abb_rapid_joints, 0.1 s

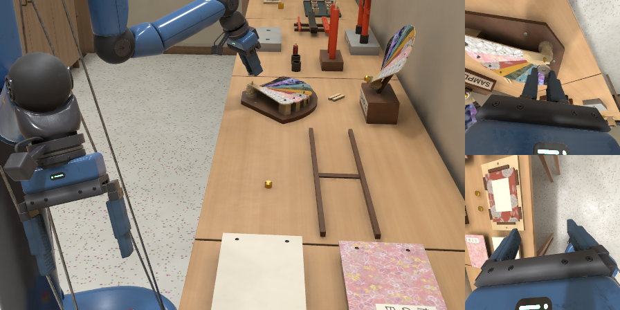R joints 43 -7 129 0 -98 -149, 355 -473 992, 31 -29 -91, -93 -30 -22, 94. L joints 48 -5 112 0 -81 0, 358 527 914, 30 33 -90, -74 67 0, 21. Torso joints 756. Base. Camera 679 -992 1435, -22 86 -46, 97 25 0
T_ROB_R: MoveAbsJ [43.1,-6.7,129.2,0.0,-97.7,-148.8], vmax, fine, tool0;
T_ROB_R: g_MoveTo 94.0;
T_ROB_L: MoveAbsJ [48.2,-5.2,112.5,0.1,-81.0,-0.4], vmax, fine, tool0;
T_ROB_L: g_MoveTo 21.1;
Set_torso [755.9];
Set_base [0.0,0.0,0.0];

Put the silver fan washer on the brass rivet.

T_ROB_L: MoveAbsJ [48.4,-5.3,111.4,0.1,-79.8,-0.5], vmax, fine, tool0;
T_ROB_L: g_MoveTo 0.0;
Set_base [0.2,-0.2,0.0];
